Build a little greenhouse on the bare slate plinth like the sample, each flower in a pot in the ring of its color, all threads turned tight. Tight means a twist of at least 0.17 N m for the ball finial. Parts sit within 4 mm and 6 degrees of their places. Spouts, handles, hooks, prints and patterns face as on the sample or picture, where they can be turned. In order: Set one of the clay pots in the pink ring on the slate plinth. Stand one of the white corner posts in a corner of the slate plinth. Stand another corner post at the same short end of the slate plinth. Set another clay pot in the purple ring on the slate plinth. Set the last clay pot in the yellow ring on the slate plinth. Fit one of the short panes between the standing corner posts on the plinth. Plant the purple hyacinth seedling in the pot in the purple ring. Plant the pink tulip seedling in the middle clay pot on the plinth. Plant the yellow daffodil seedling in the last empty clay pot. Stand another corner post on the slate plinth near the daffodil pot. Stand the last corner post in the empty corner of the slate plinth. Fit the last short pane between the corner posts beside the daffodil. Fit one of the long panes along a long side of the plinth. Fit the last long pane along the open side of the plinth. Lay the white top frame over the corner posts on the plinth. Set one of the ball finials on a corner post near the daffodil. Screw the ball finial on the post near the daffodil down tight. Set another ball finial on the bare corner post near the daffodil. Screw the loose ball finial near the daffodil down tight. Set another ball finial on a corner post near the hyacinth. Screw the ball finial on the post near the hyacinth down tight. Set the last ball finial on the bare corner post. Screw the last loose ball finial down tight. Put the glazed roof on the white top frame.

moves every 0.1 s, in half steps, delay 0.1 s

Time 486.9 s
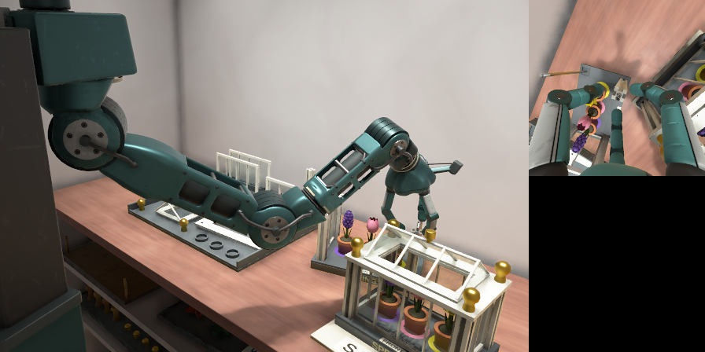C520 R584603463528596506439523424046t500469652i527516652m473516652e504589433

R459468586492476484500
R454486601491472482500
R451498607491470482500
R452498606490472480500
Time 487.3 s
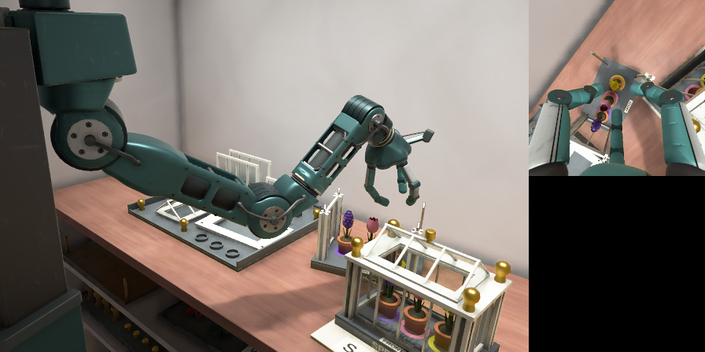C520 R576594480538592507455525414046t500469652i527516652m473516652e501589442

R452500606492472479500
R450502606493470481500
R450500606493470481500
R451502605490470480500
